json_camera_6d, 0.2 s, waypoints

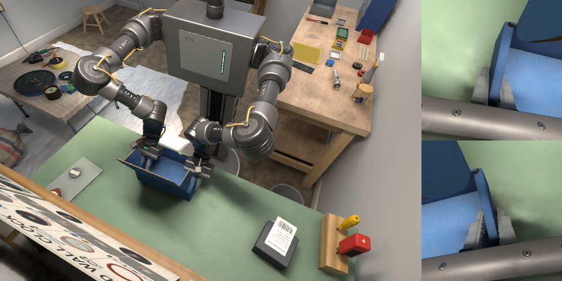R -283 114 1010, -29 86 41, -90 -39 18, 17. L -66 192 970, -21 89 40, -93 -31 20, 10. Base. Camera 922, 5 -61 -79
{"right": {"position": [-0.283, 0.114, 1.010], "rotation": [-0.318, 0.320, -0.892, -0.904, -0.387, 0.184], "gripper": 0.017}, "left": {"position": [-0.066, 0.192, 0.970], "rotation": [-0.308, 0.330, -0.892, -0.927, -0.313, 0.205], "gripper": 0.010}, "base": [0.000, 0.000, 0.000]}

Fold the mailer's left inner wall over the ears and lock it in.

{"right": {"position": [-0.283, 0.115, 1.010], "rotation": [-0.319, 0.319, -0.892, -0.903, -0.388, 0.185], "gripper": 0.000}, "left": {"position": [-0.066, 0.194, 0.970], "rotation": [-0.313, 0.316, -0.896, -0.929, -0.297, 0.219], "gripper": 0.008}, "base": [0.000, 0.000, 0.000]}
